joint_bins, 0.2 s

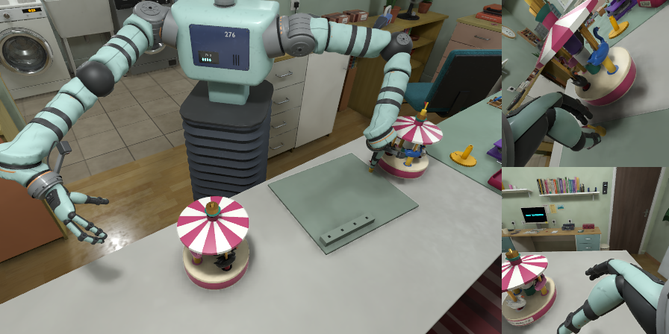R joints 75 24 -43 16 139 -80 0, 647 -119 195, -34 63 -69, 89 45 -3, 81, tips 13 -11 103, 18 89 104, 3 90 106. L joints -29 87 -8 109 108 -110 -148, 127 558 50, 0 0 -100, 95 -32 0, 24, tips 13 -21 105, 20 -58 106, 6 -57 105. Torso joints 321. Base. Camera 1002 263 711, -75 -12 -65, -18 98 2

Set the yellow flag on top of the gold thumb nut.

128 128 128 128 128 128 128 253 128 128 128 128 128 128 128 128 128 138 118 118 122 120 126 128 55 128 124 128 128 132 128 128 131 128 128 128 128 128
